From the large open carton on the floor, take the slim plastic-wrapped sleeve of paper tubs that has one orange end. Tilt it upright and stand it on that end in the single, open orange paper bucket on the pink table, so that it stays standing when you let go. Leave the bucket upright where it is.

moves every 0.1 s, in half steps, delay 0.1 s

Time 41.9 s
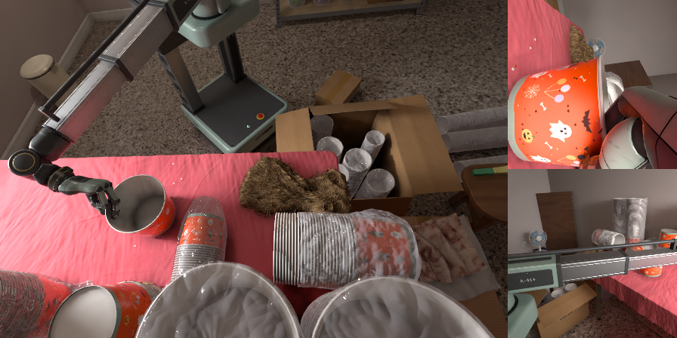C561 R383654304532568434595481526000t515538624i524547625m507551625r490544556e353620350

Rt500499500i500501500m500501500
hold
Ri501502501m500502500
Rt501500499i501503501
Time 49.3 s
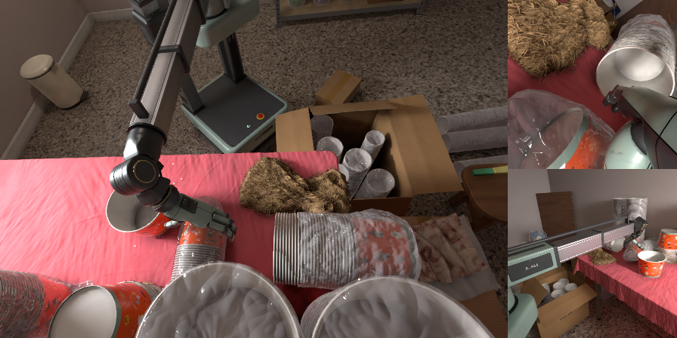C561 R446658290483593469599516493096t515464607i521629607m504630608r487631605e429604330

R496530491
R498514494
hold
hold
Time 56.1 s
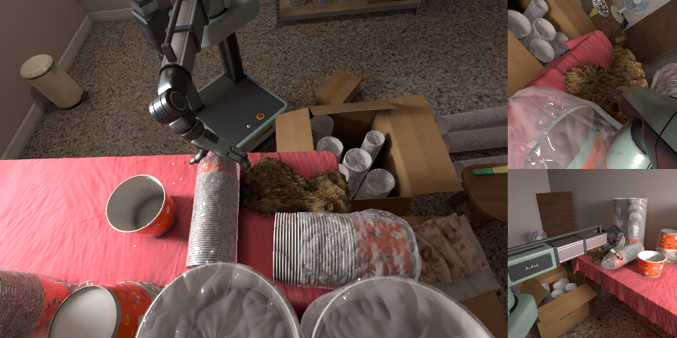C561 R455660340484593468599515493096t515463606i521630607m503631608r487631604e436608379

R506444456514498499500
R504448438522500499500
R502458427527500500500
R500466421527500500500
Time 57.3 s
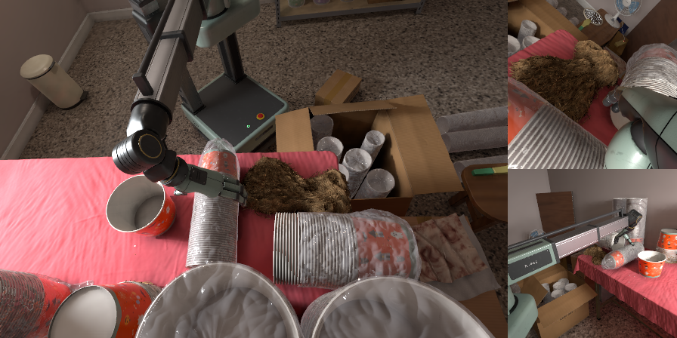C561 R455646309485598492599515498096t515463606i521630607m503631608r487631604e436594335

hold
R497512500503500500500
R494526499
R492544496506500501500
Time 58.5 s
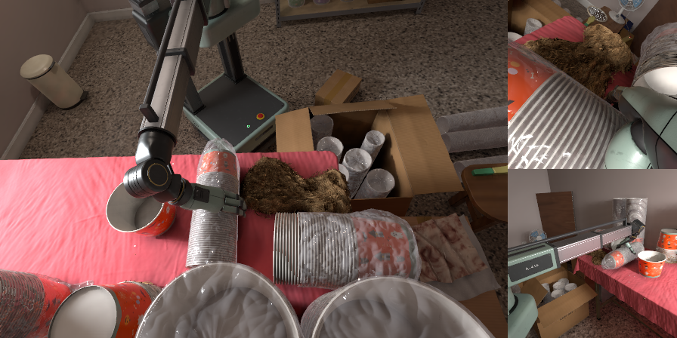C561 R452662308485599500599515499096t515463606i521630607m503631608r487631604e433608330

Rt500503503i500496503m501496503r500496503
Rt500505505i500495505m501495505r500495505
Ri500495504m500495504r500495504
Rt500503503i500495504m500495504r500495504
Rt500503502i500494504m500494504r500494504
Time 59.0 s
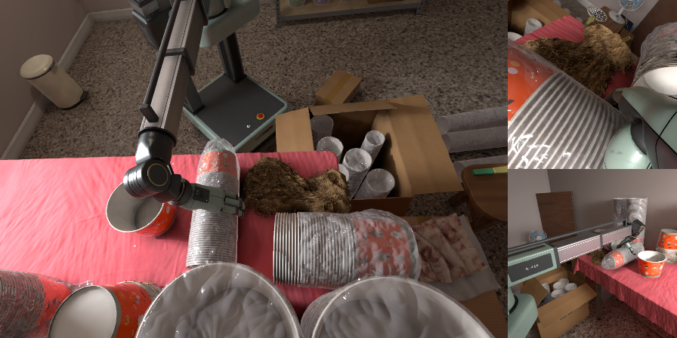C561 R452662308485599500599515499096t515468610i521625611m504626612r487627608e433608330

Rt500503502i500495504m500495504r500495504
Rt500503502i500496504m500495504r500496504
Rt500503502i500500501m500495503r500496503
Rt500503502i500501499m500499500r500495504
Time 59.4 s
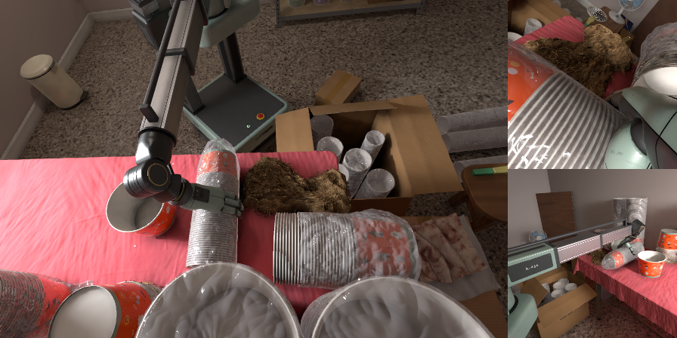C561 R452662308485599500599515499096t515471613i521620615m504620617r487621613e433608330

Rt500503502r500494504
Rt500504503r500499500
Rt500504503r500500499
Rt500504502m500501500
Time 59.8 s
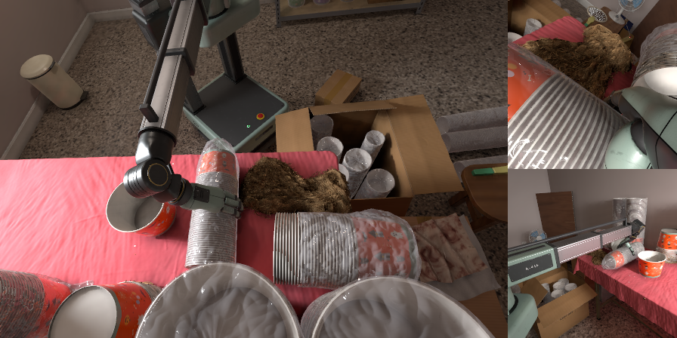C561 R452662308485599500599515499096t515475616i521621615m504619617r487617616e433608330

hold
Rt500502501
hold
Rt500502501
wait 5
Rt500503501i500496502m500498501
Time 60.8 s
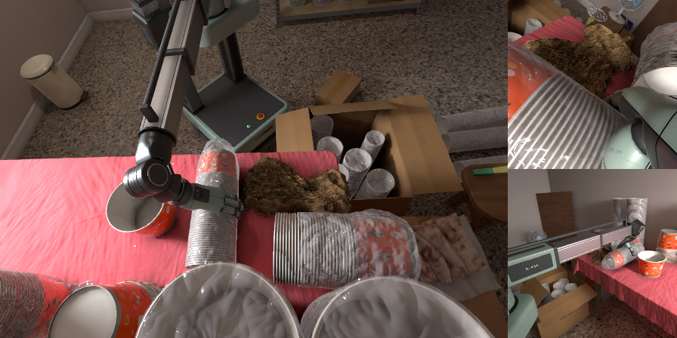C561 R452662308485599500599515499096t515481619i521621615m504620617r487618615e433608330

Rt500515504i499489505m500494502r500497501
Rt501530506i499482507m500489503r500495502
Rt501534505i499481506m500488502r500494502
R500494500m500489502
R500482500497500500500i500481506
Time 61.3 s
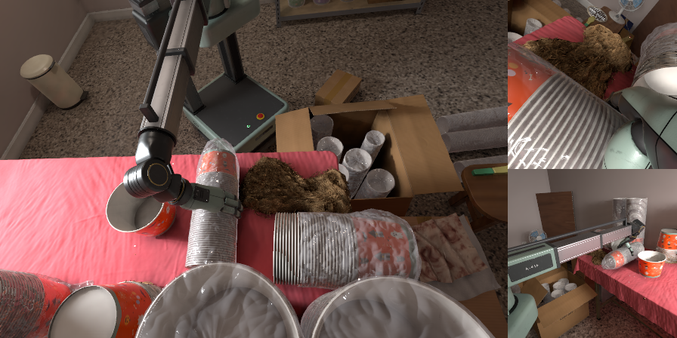C561 R452662308485599500599515499096t515485620i521617617m504618618r487617615e433608330

R501466502496500501500i500482506
R502446503493500500500r501495502
R502434503491500501500
R501428502490500500500t498532505m500489503
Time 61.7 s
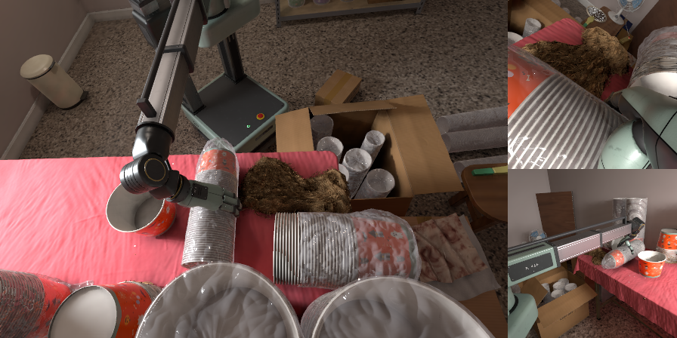C561 R452658308484599498599516499096t517485621i521617617m504617618r487617615e433604331

R501432502492500499500
R500442503493500500500
R501458502
R501476502
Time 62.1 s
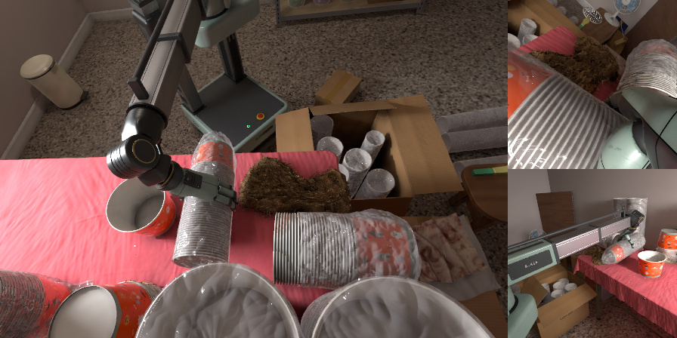C561 R452646308484598492599515498096t516485621i521616617m504617618r487617615e433593334

hold
Rt498533504i500483505m501490502
hold
hold
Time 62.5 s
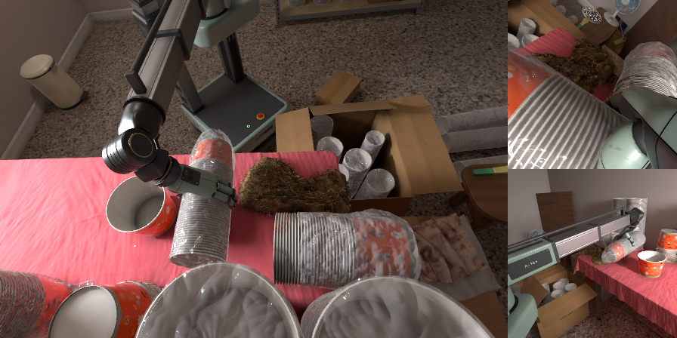C561 R452644308484598492599516498096t516485621i521616617m504617618r487617615e433591335

R500478503496500498500
R497462502492500499500
R491442504484500499500
R482434506477500499500
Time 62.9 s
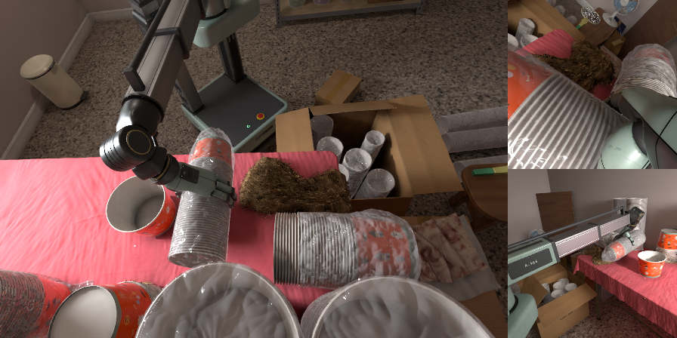C561 R451641308485598489599515497096t516486621i521616617m504617618r488617615e433589336

R471428508469500498500
R465424510466500497500
R462428513464500499500t497532504m500489502r500494503
R461430511463500500500
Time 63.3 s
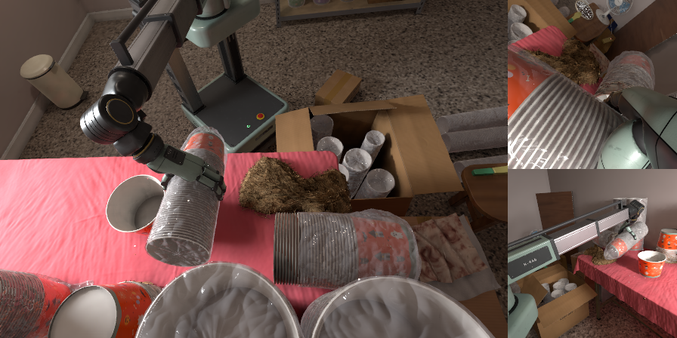C561 R447629309485595473599514495096t516485620i522616617m505617618r488617615e428580345

R459432512463502500500
R458432510463502500500r500492503
R455432510463500500500
R455432510463500500500
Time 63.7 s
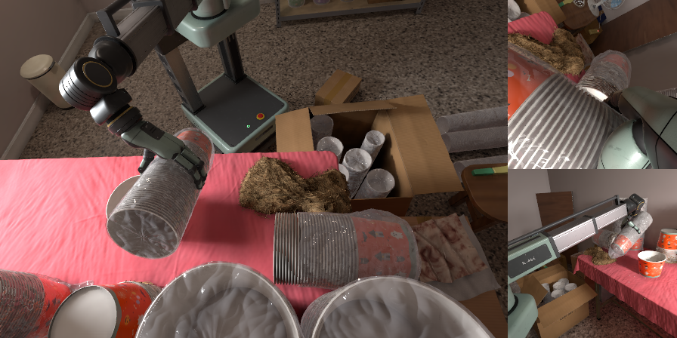C561 R439616310485586451599512491096t516485620i522616617m505617618r488617616e422573358

R454430508463500500500
R457430509463502500500
R454430508463502500500
R454432508463502500500
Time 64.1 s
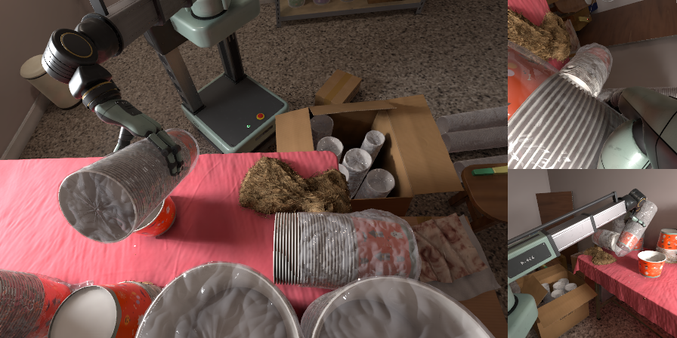C561 R431604311485572433599509488096t516485620i522616617m505617618r488616616e415568369

R454434508463502500500
R456436507462502503500
R457440506462504503500
R457448506462504503500
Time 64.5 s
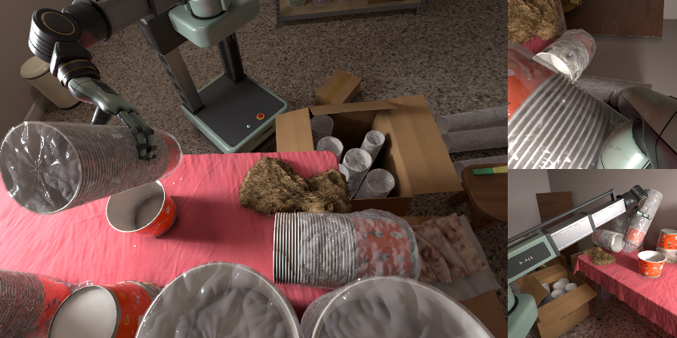C561 R422591312484555418599506485096t516485620i522616617m505617618r488616616e408566379

R457456506462504503500
R457464506462504503500
R459474505462506503500
R456486504464508504500
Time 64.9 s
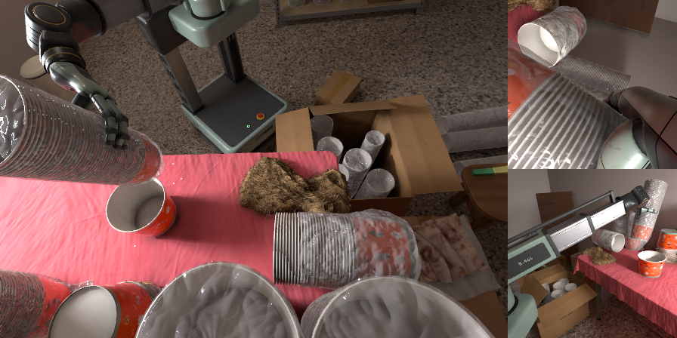C561 R414582312482533408598504482096t516485620i522616617m505617618r488616616e402568386

R456500504465510506500
R458512503467510506500
R462520503472512505500
R468522501476512505500t495533504i500484505
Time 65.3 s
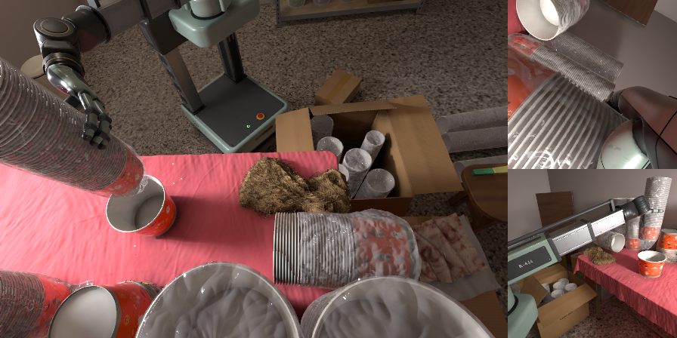C561 R405580313476512404597502476096t517485620i522616617m505617618r488616616e398576391

R478520501484510504500
R484516502488508504500
hold
R498502501
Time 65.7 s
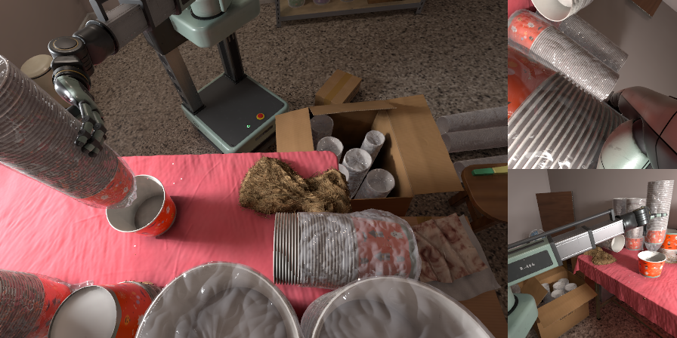C561 R400584313469499405595501469096t516485620i522616617m505617618r488616616e397585393

hold
hold
hold
hold
hold
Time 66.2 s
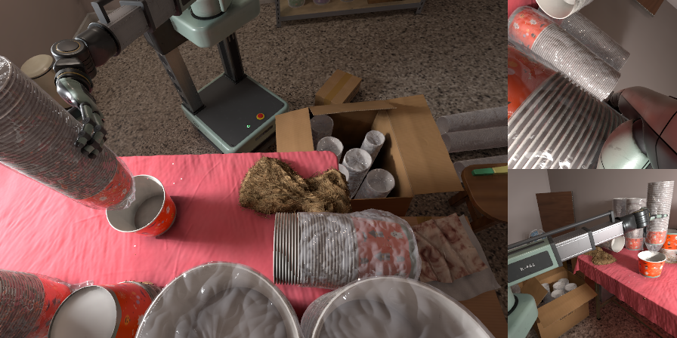C561 R399585313469498405595501469096t516485620i522616617m505617618r488616616e397586393

R503496500
R504496499
hold
R503496500
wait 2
R503510500
R503526500500498500500
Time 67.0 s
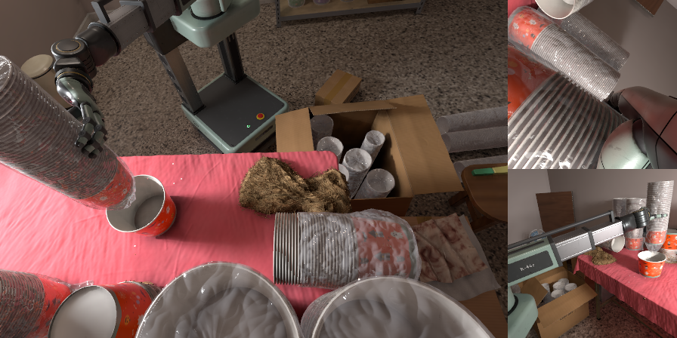C561 R400585313469498405595501469096t516485620i522616617m505617618r488616616e397586393

R503544500500496500500
R502556499502496499500
R502568499502496499500
R500572497502496499500
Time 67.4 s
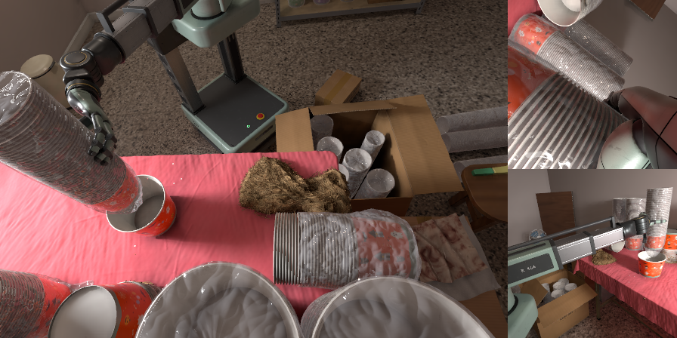C561 R400594313471499404596501471096t516485620i522616617m505617618r488616616e397592393

R500574500
R500570500t494533505i499485505m500488503r501493502
R501560502
R503550500
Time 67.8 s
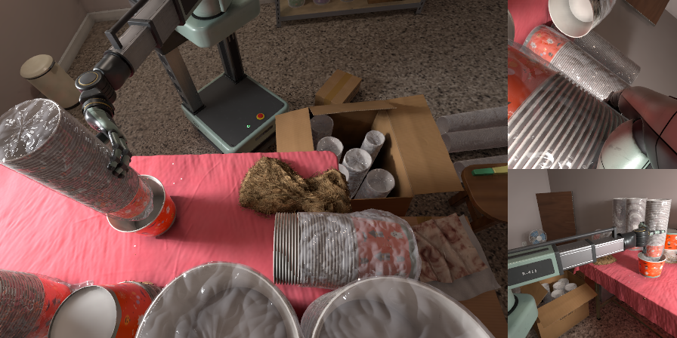C561 R400608312472499404596501472096t516485620i522616617m505617618r488616616e396604393

R503536500
R503528500
R504522499
R508520497
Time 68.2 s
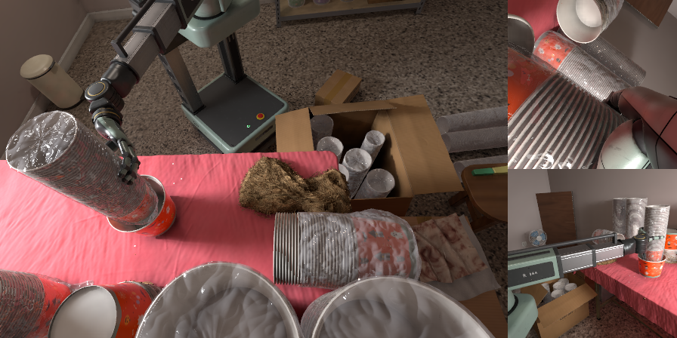C561 R400615312472499404596501472096t515485620i522616617m505617618r489616616e396611393

R512518496
R516512496t496533505i499486505r500494502
R521506495
R524502492
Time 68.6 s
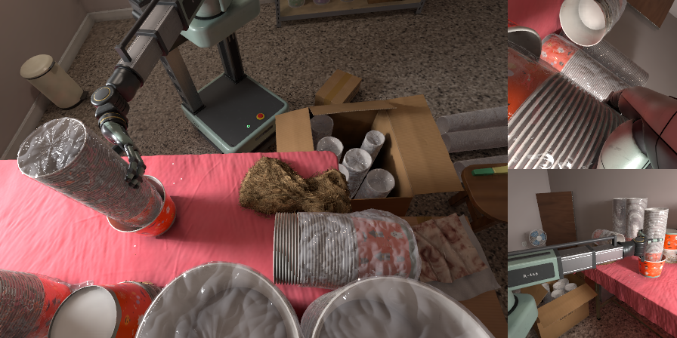C561 R402618312472499404596501472096t515485620i522616617m505617618r489616616e397614392

R526500491
R527498490
R529496489
R533496488t497533504m499488502
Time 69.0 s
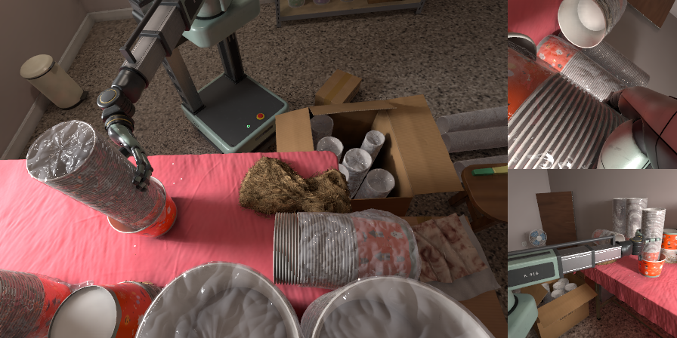C561 R407619310472499404596501472096t515485620i522616617m505617618r489616616e401614391

R535496487
R538496487
R539496486
R541498485
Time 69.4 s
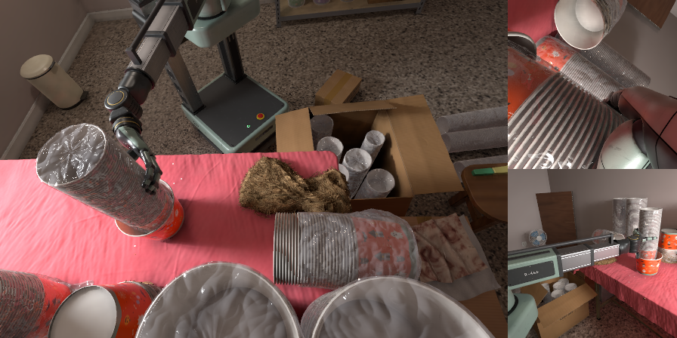C561 R413619307472499404596501472096t516485620i522616617m505617618r488616616e406614388

R541498485
R543498484
R541496485
R539496486
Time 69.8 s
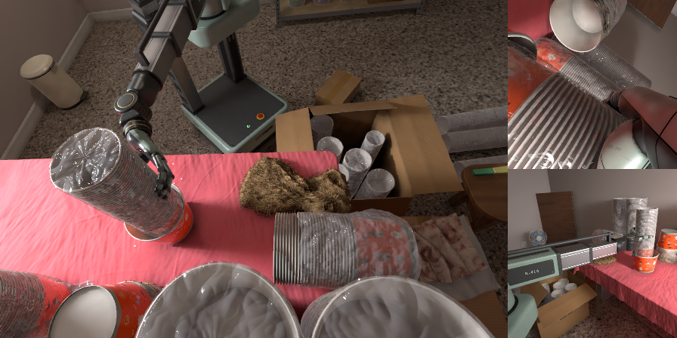C561 R420619304472499404596501472096t516485620i522616617m505617618r488616616e412614386

R536496489
R530496491
R518496494t498533505m499488503r499493503
hold
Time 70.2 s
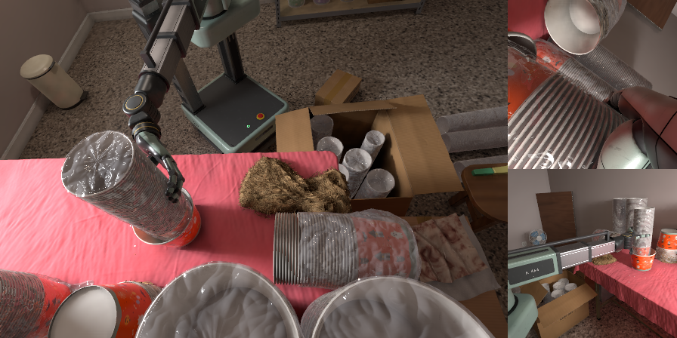C561 R426619302472499404596501472096t516485620i522616617m505617618r488616616e418614383

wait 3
Rt496533504r500493503
R500498500
hold
hold
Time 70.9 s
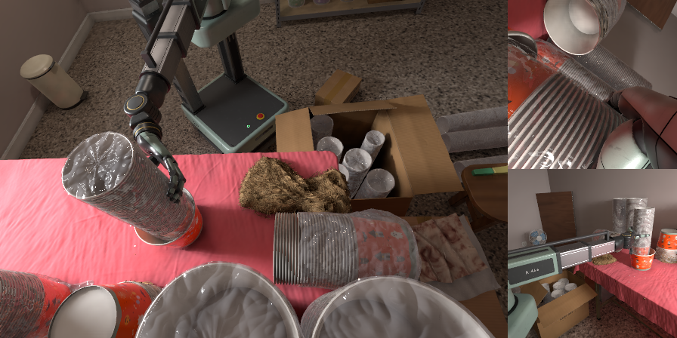C561 R427619302472499404596501472096t517485620i522616617m504617619r488616617e418614383

Rt495533504r500492503
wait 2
R504498502500500503500
R506498505500500507500
R509500506500500510500t494533504i500486504m500488502
R510500507500500510500
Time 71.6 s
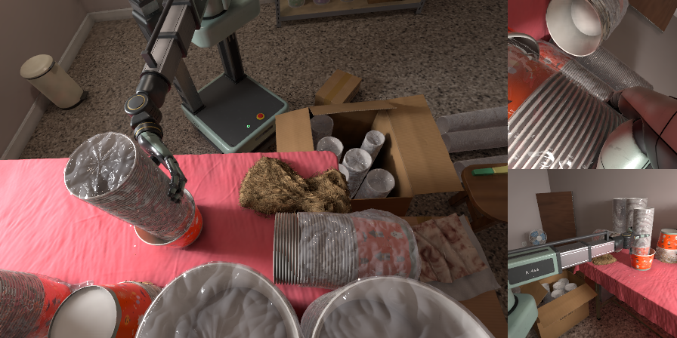C561 R427619302472499404596503472096t517485620i522616617m504617619r488616617e419614383

R509500506501500509500
R509500506501500509500
R505502504
R504504502
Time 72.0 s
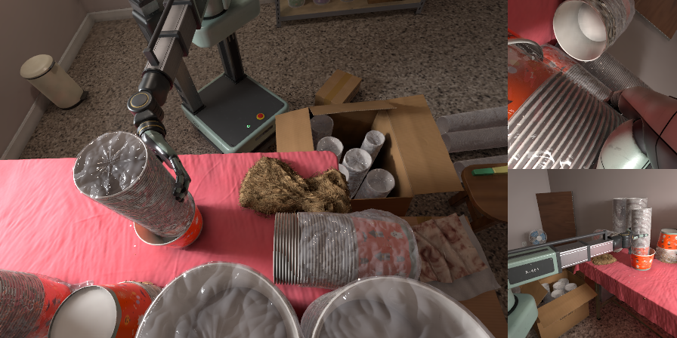C561 R429620303472498404596509472096t516485620i522616617m505617619r488616617e420614384

R503504500
R503504500
hold
R500500500
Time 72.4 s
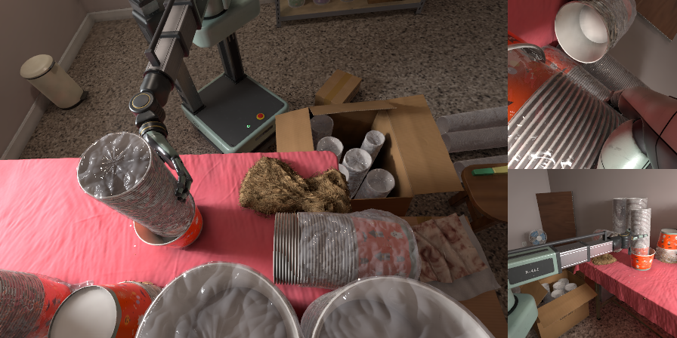C561 R429621303472498404596509472096t515485620i521616617m504617619r487616617e421615385

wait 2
R500500500t498516504i500493503m500494502r501496502
Rt499500500i501500500m500500501r501500500
Rt500499500i500501500m500501500r500501500
Ri500501499m500501499r500501499
Rt502500500m500501498r500501499
Rt501500499i500501498m500501498r500501499
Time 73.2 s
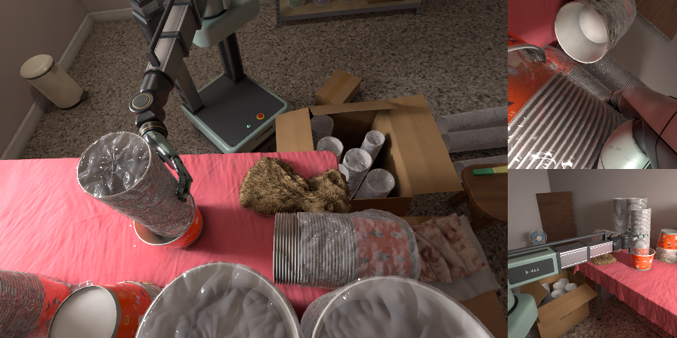C561 R429621304472498404596509472096t515482620i521618616m504619618r487618616e420615385

Rt504495497i500505496m500504496r500505496
Rt499487490i500510492m500508494r500510492
Rt496484488m500510492r500508493
Rt496489490i500506496r500507493
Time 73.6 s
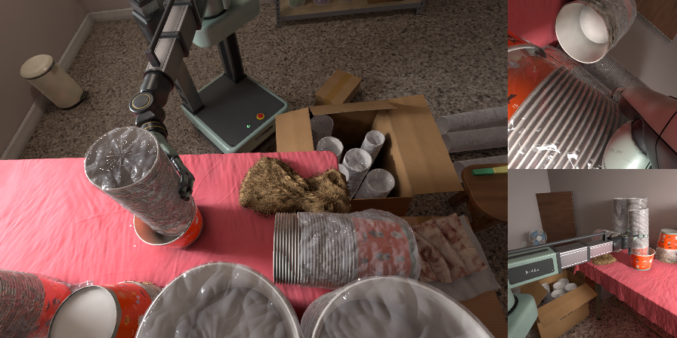C561 R429621303472498404596509472096t517473614i521626609m504625612r487625610e420615385

Rt499493493m500504497r500504496
Rt501497498
R505500504
R510500510
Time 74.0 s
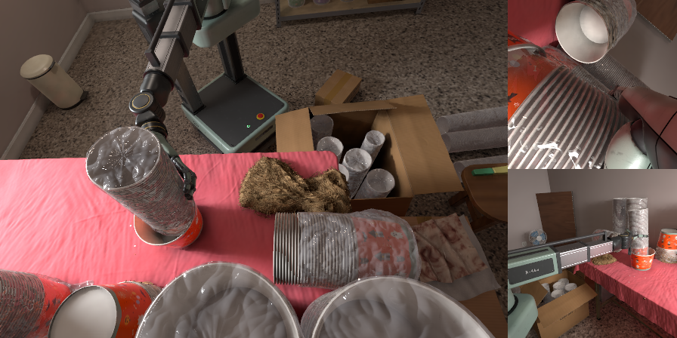C561 R429621303472498404596509472096t514464606i521629607m504630608r487630605e420615385

R514498522
R515498534
R517496552
R521494571
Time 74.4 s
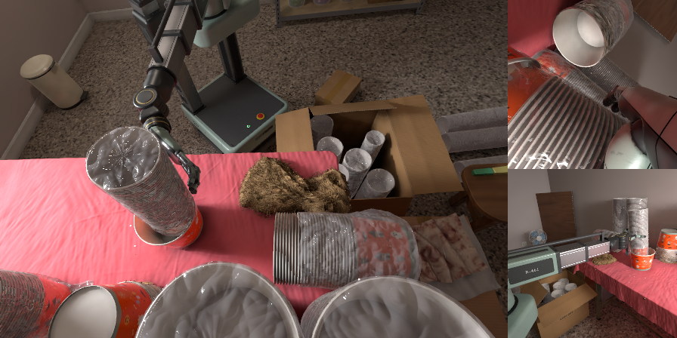C561 R431621308472498404596509472096t515464606i521629607m504631608r487630605e422615388

R526492587
R528490593
R526490587500498500500
R520490572
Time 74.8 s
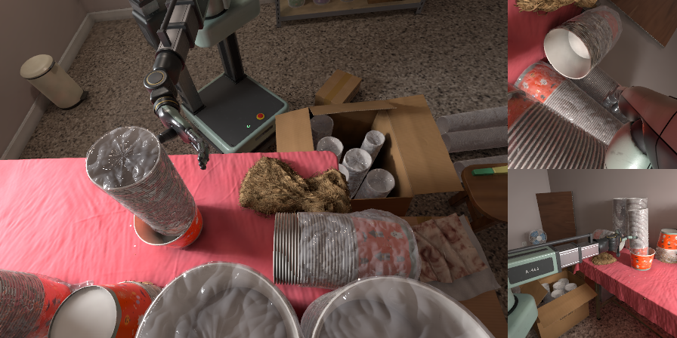C561 R436620324472498404596509472096t515464606i521629607m504631608r487630605e426614403

R515492548
R508496524
hold
hold
